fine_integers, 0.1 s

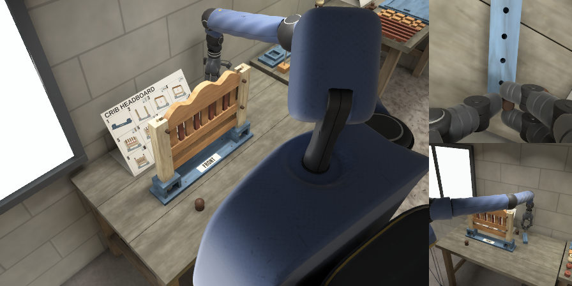R 976 -450 814, -3 5 -100, -56 83 6, 0, tips 0 -9 177, 15 8 178, -15 12 178. Base. Camera -132 321 1889, 55 -39 -74, -57 -82 1
97637,-45042,81384,9123,-29942,-902,0,0,-925,17664,1517,846,17810,-1517,1177,17793,0,0,0

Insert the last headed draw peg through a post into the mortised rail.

97123,-44722,84514,9323,-30090,-836,0,0,-614,17547,1517,730,17773,-1517,1006,17737,-3,-3,-6
